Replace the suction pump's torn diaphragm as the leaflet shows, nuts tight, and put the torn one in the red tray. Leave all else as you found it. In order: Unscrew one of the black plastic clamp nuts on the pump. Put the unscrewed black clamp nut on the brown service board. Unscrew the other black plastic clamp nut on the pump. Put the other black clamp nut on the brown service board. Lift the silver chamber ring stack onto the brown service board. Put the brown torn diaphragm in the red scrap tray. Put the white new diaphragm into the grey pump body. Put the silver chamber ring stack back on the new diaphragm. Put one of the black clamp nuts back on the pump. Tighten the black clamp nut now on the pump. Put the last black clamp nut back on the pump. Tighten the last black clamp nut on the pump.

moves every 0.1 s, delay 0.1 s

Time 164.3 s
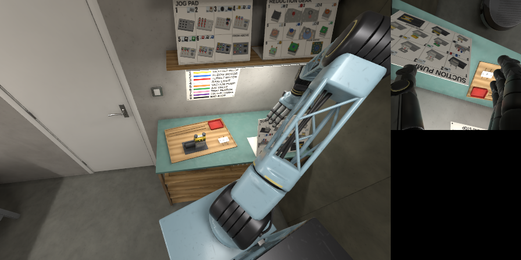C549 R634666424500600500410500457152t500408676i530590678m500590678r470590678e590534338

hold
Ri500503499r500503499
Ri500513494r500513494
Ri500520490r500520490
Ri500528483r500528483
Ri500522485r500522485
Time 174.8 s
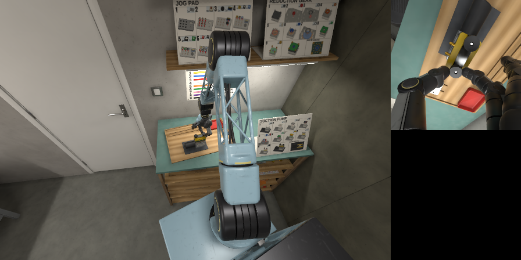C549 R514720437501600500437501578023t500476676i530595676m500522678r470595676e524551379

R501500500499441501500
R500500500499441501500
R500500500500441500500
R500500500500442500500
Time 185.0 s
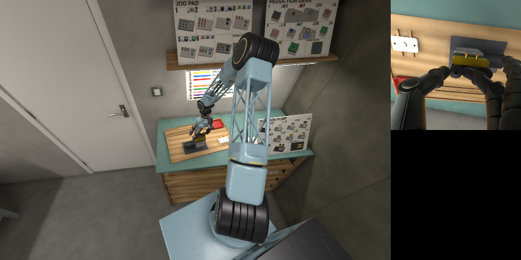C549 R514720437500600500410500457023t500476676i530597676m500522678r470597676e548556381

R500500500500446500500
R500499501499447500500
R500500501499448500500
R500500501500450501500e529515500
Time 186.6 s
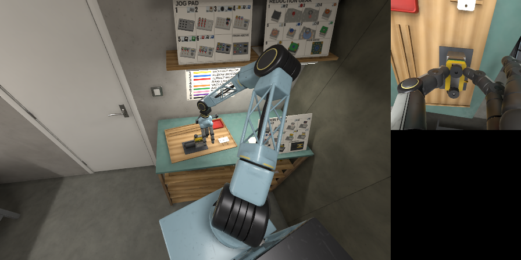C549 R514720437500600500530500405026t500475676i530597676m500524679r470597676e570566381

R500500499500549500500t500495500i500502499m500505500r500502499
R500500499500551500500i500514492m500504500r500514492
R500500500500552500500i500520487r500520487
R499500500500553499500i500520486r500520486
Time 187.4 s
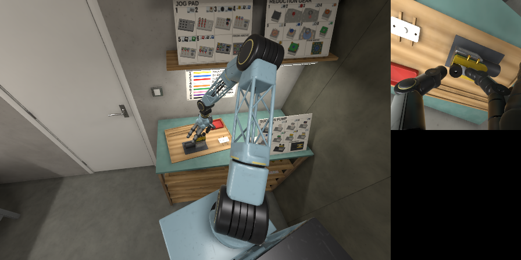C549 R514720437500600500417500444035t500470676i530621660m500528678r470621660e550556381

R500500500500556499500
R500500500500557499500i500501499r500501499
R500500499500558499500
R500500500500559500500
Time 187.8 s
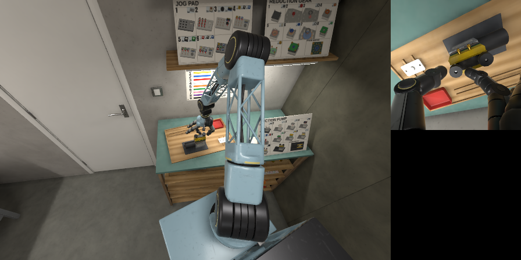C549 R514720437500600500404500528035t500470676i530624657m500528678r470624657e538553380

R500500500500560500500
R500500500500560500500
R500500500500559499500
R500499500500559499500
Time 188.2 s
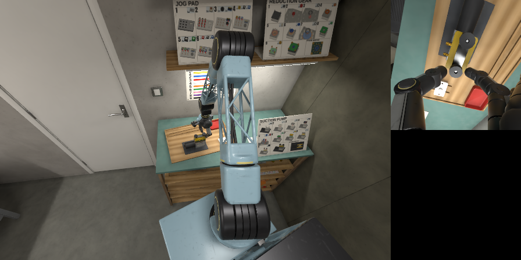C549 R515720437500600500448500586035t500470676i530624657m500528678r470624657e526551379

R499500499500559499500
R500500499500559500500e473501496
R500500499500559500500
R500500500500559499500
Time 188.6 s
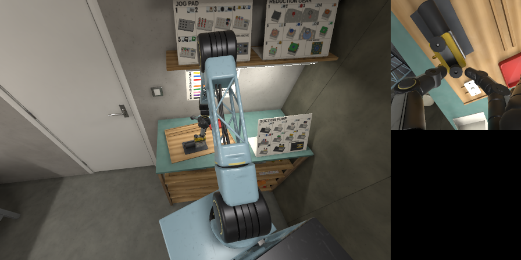C549 R514720437500600500539500592035t500470676i530624657m500528678r470624657e513551378

R499500500500559499500
R499500500500560499500
R501500500501560499500
R501500500501558499500
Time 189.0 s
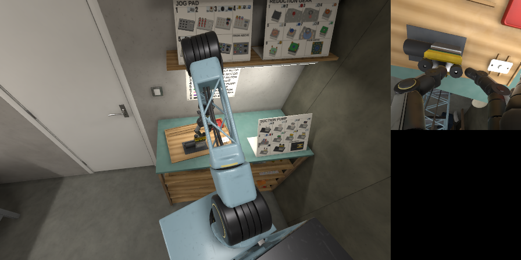C549 R515720437500600500595500532035t500470676i530624657m500528678r470624657e501553377

R500501500500557500500
R499500500500556500500
R500500500500555499500
R500500500500553499500
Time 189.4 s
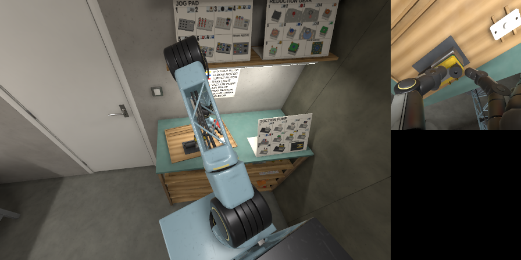C549 R515720437499600500588500453035t500470676i530624657m500528678r470624657e489557375

R500500500500552499500
R501501500500552500500
R500500500500551500500
R500500500500550499500
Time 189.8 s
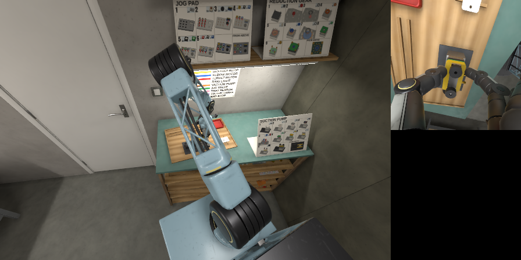C549 R515720437500600500541500409035t500470676i530624657m500528678r470624657e477562373

R500500500500548499500
R500501500500548500500
R500500500500541500500
R500500500500523500500
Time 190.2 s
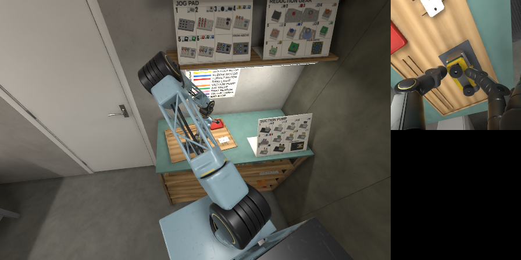C549 R515720437500600500464500407035t500470676i530624657m500528678r470624657e468568371

hold
R500500500500500500500
R501500500
Rt500501500m500498500
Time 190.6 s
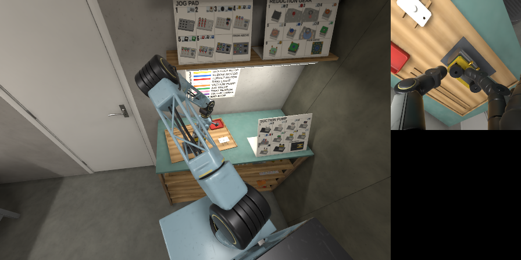C549 R514720437500600500446500416035t500470676i530624657m500528678r470624657e466570371

Rt500504500m500495500
R500500499500499500500t500505500m500494500
Rt500505500m500494500
R500500500500498500500t500505500m500494500
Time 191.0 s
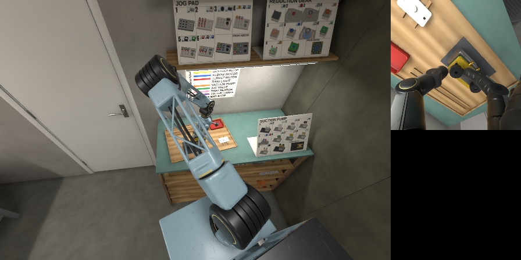C549 R514720437500600500446500416029t500473676i530624657m500525678r470624657e466570371

R500500500500498500500t500505500m500498500
R500500500500497500500t500502499m500495498
R500500500500495500500t500505498i500494505m500488496r500494505
R500500500500492500500t500509496i500493506m500482493r500493506
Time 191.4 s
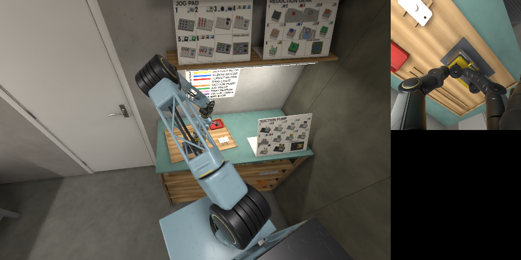C549 R514720437500600500449500414024t500476676i530624657m500523679r470624657e466569371

R500499500500480500500t500510496i500493506r500492506
R501499500500465500500t500511497i500492506m500483494r500492506
R501499501500455500500i500492506r500492506
R501499500500451500500t500510497i500492506r500492505
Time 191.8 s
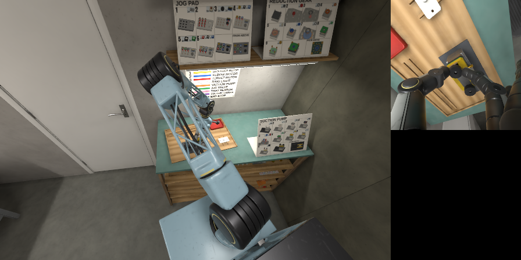C549 R515720437500600500474500403022t500476675i530617664m500521678r470616664e470567372

R500499500500450500500i500492505r500492505
R500499500500450501500i500492505r500492505
R500499500500449501500i500493504r500492505
R500499500500448500500i500493504r500492505
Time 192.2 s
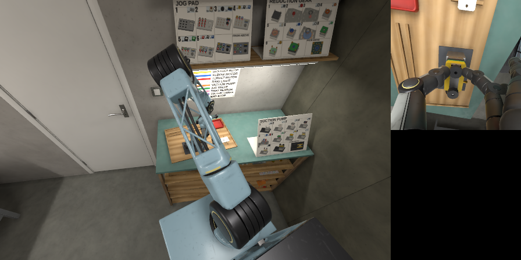C549 R515720437500600500542500409021t500477676i530606671m500521678r470606670e479561373

R500499500500447500500i500494503r500493504
R500500500500446500500
R500499500500445501500i500496502
R500499500500444501500
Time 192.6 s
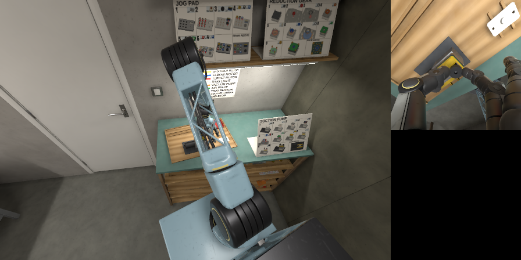C549 R515720437501600500592499461021t500477676i530599674m500521678r470598675e490556375

R500500500499443501500
R500499500499441500500
R500500500500441500500
R500500499500441501500
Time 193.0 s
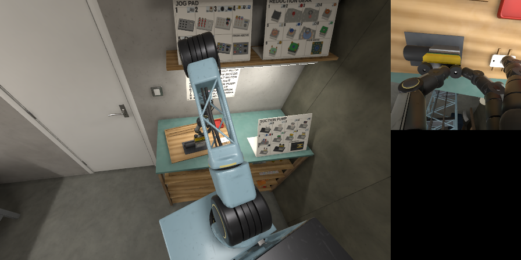C549 R514720437501600500592500540021t500476676i530597676m500521678r470597676e502553377

R500499499499441501500
R501499500499441501500
R500500500500441501500
R501500500500441501500
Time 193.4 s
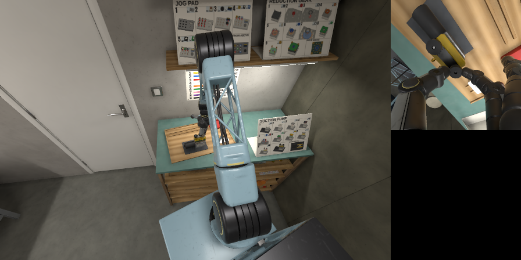C549 R514720437500600500532500595021t500476676i530597676m500521678r470597676e514551378

R501499500500441500500
R500500500500441500500
R500500500499441500500
R501500500499441500500
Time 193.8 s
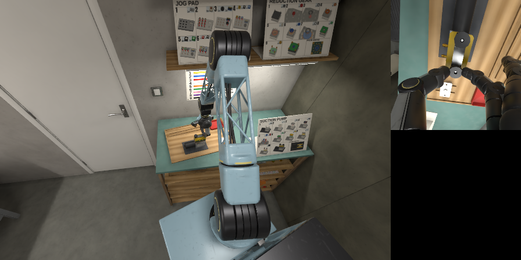C549 R514720437500600501451500587021t500476676i530597676m500521678r470597676e526551379

R501500500499441500500
R500499500500441501500
R501500500500441501500
R501500500500441501500
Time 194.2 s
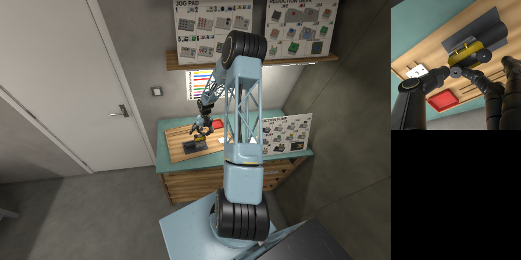C549 R514720437500600500402500522021t500476676i530597676m500521678r470597676e539553380

R500500500500442500500
R500500501500444500500
R500499501500445500500
R500500501500446500500
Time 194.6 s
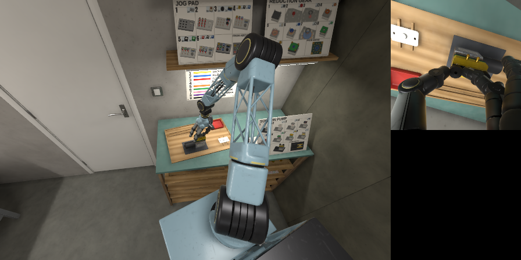C549 R514720437500600500417500444021t500476676i530597676m500521678r470597676e551556381

R500500501500447500500
R500500500500448500500
R500500500500449500500
R500500500500450500500e528516500
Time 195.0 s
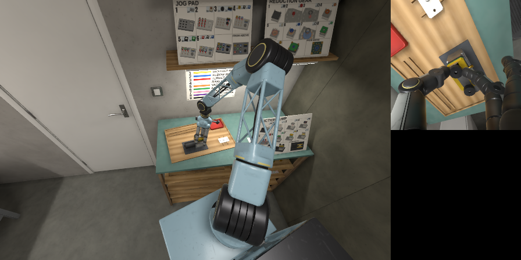C549 R515720437500600500469500405021t500477676i530597676m500521678r470597676e562561381

R500500501500458501500
R500499501500476501500
hold
hold
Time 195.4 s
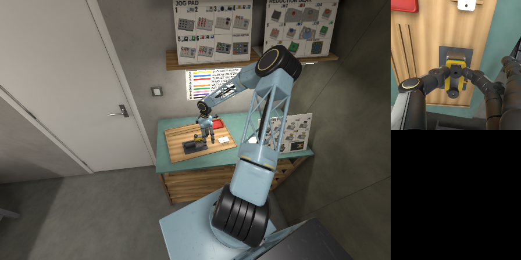C549 R514720437500600500534500406021t500477676i530597676m500521678r470597676e571566381

hold
Rt500508497i500499500m500485495
R499499500500502500500t500503499m500494498
R500498500500504500500t500499500i500501500m500501500
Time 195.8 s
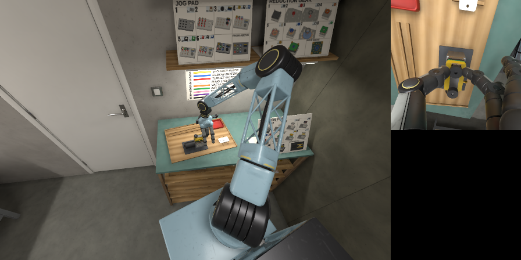C549 R514720437500600500534500406021t500477676i530597676m500521678r470597676e571566381

R500499500500508500500i500501500
R500499500500523500500t500499500
R499500500500539500500t500499500m500500499
R499500500500548500500t500497500m500502500
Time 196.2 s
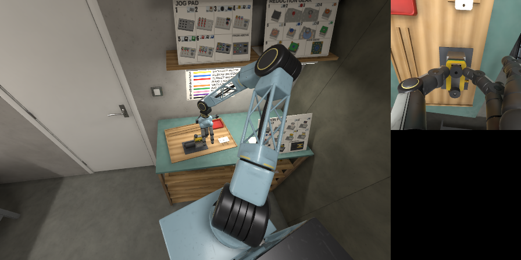C549 R514719437500600500527500404025t500476676i530597676m500523679r470597676e569565381

R500500499500550500500t500494500i500506497m500506500r500506497
R500500499500550500500i500515491m500506499r500516491
R500500499500551499500t500497500i500520487m500503499r500516490
R500500500500552499500i500519487r500513491
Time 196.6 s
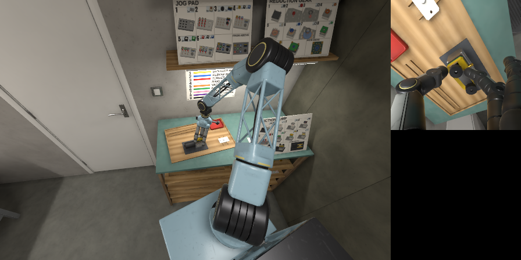C549 R514719437499600500454500411034t500471676i530603673m500528678r470604673e559559381

R500499500500553500500i500514490m500499500r500509493
R500499500500554500500i500508493r500511491
R500500500500556500500r500509493
R500500500500557499500i500504496
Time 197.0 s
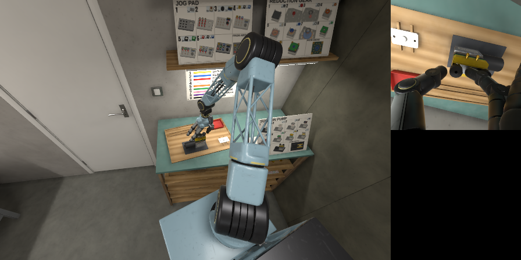C549 R514719437500600500406500466035t500470676i530622660m500529678r470618662e548555380

R500500500500557499500i500503497
R500500499500557500500i500503497
R500500499500557500500i500503497
R500499499500557500500i500503497
